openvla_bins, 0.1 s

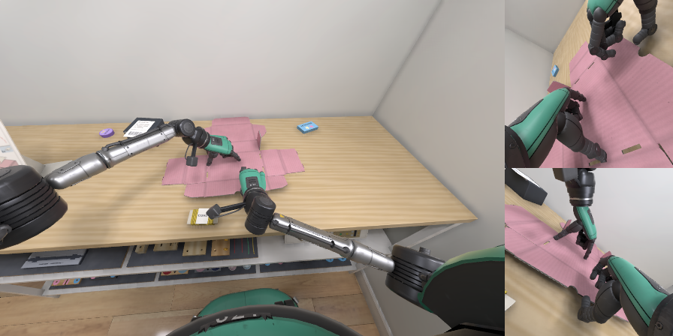R -23 64 575, -7 31 95, -11 -95 31, 21, tips 16 20 107, 17 70 107, 6 44 74, -10 40 66, -22 39 60. L -111 -25 663, -6 48 88, -98 15 -15, 74, tips 14 13 121, 14 -107 123, 6 -44 74, -10 -40 66, -21 -39 60. Base. Head -8 43. Camera 487, 1 -67 -74

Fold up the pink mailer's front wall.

128 126 127 133 128 128 15 128 128 128 128 128 128 128 128 128 128 128 128 128 128 128 128 128 128 128 128 128 155 129 128 129 128 128 129 128 128 128 128 128 128 128 128 128 128 128 128 128 128
